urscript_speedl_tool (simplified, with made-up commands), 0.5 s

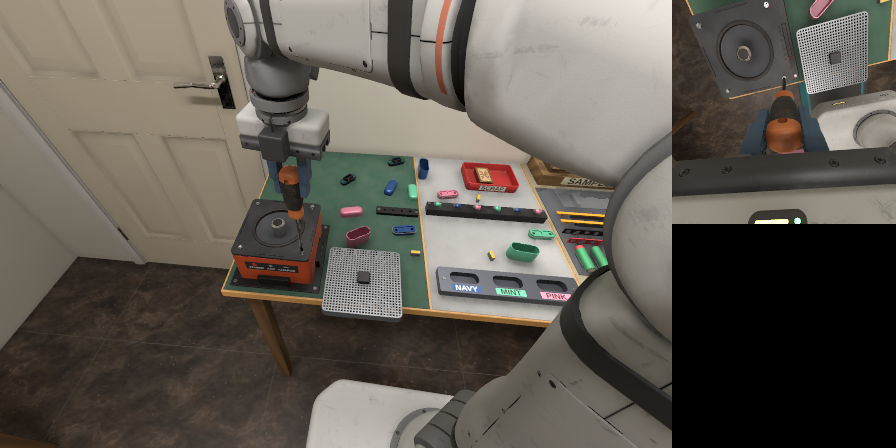R -68 309 358, 0 100 0, 97 0 -26, 31. Base. Head 8 48. Camera 580, 0 74 67, 100 0 0

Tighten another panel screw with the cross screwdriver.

speedl(in_tool([0.003, -0.006, 0.000, 0.00, 0.01, 2.14]), a=5)
rq_move(205)
set_base([0.000, 0.000, 0.000])
set_head([0.00, 0.00])
